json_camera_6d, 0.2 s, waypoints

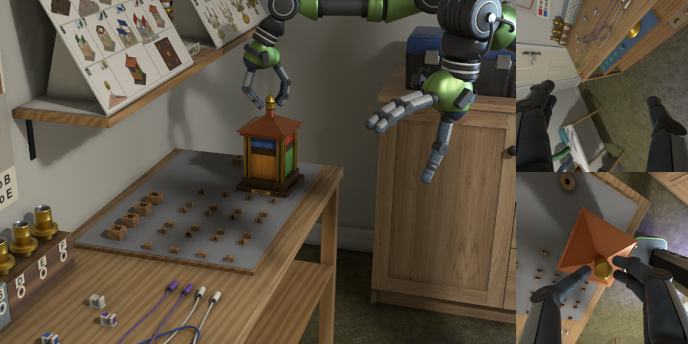R 28 -174 1935, 16 90 40, 97 -23 13, 30, tips 0 -24 145, 12 23 146, -12 23 147. L 232 -35 1261, -63 78 -2, 64 54 55, 126, tips 0 75 145, 12 -74 147, -12 -74 147. Base. Camera 790, 0 -93 -37
{"right": {"position": [0.028, -0.174, 1.935], "rotation": [-0.204, -0.362, 0.910, 0.966, -0.226, 0.127], "gripper": 0.030, "thumb": [0.000, -0.024, 0.145], "index": [0.012, 0.023, 0.146], "middle": [-0.012, 0.023, 0.147]}, "left": {"position": [0.232, -0.035, 1.261], "rotation": [-0.441, -0.332, 0.834, 0.639, 0.536, 0.551], "gripper": 0.126, "thumb": [0.000, 0.075, 0.145], "index": [0.012, -0.074, 0.147], "middle": [-0.012, -0.074, 0.147]}, "base": [0.000, 0.000, 0.000]}

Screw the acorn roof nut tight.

{"right": {"position": [0.028, -0.174, 1.935], "rotation": [-0.621, -0.287, 0.729, 0.773, -0.378, 0.509], "gripper": 0.030, "thumb": [0.000, -0.024, 0.145], "index": [0.012, 0.023, 0.146], "middle": [-0.012, 0.023, 0.146]}, "left": {"position": [0.231, -0.035, 1.261], "rotation": [-0.441, -0.332, 0.834, 0.640, 0.536, 0.551], "gripper": 0.126, "thumb": [0.000, 0.075, 0.145], "index": [0.012, -0.074, 0.147], "middle": [-0.012, -0.074, 0.147]}, "base": [0.000, 0.000, 0.000]}
